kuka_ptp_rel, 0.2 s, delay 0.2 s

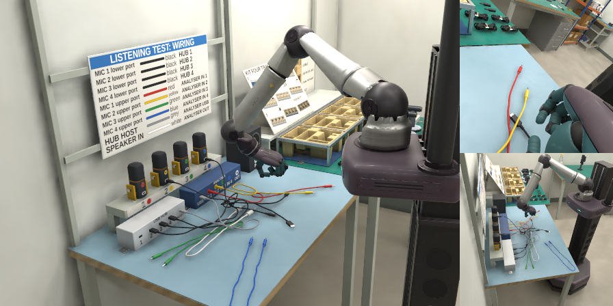R joints 41 68 31 89 123 -82 9, 396 -236 79, -6 -19 -98, -97 -23 10, 8, tips 17 30 106, 18 64 108, 6 43 74, -10 40 66, -21 39 60. Torso joints 776. Base. Camera 123 1210 729, 26 -90 -35, -96 -27 -4

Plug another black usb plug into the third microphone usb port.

PTP_REL {A1 0.12, A2 1.51, A3 -0.71, A4 -0.06, A5 -0.61, A6 1.80, A7 1.16}
GRIP(8.5)
